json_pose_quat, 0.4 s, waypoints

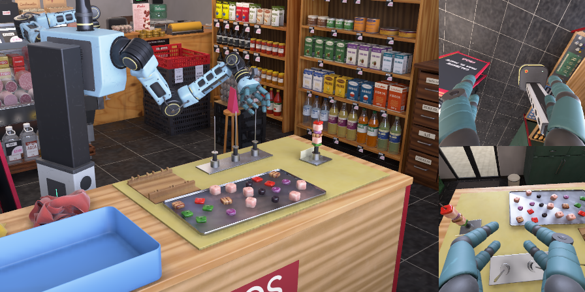R 326 -607 229, -32 -70 -65, -91 41 0, 40, tips 19 -28 131, 19 28 131, -19 28 131, -19 -28 131. L 419 342 302, 0 0 -100, 0 -100 0, 112, tips 19 66 131, 19 -66 131, -19 -66 131, -19 66 131. Base. Camera -1313 -1493 751, 79 51 -34, 55 -84 0
{"right": {"position": [0.326, -0.607, 0.229], "rotation": [0.355, 0.494, -0.761, 0.227], "gripper": 0.040, "thumb": [0.019, -0.028, 0.131], "index": [0.019, 0.028, 0.131], "middle": [-0.019, 0.028, 0.131], "ring": [-0.019, -0.028, 0.131]}, "left": {"position": [0.419, 0.342, 0.302], "rotation": [0.001, 1.000, 0.000, -0.001], "gripper": 0.112, "thumb": [0.019, 0.066, 0.131], "index": [0.019, -0.066, 0.131], "middle": [-0.019, -0.066, 0.131], "ring": [-0.019, 0.066, 0.131]}, "base": [0.000, 0.000, 0.000]}

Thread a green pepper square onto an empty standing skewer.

{"right": {"position": [0.187, -0.670, 0.182], "rotation": [0.319, 0.591, -0.689, 0.272]}, "left": {"position": [0.419, 0.342, 0.303]}}
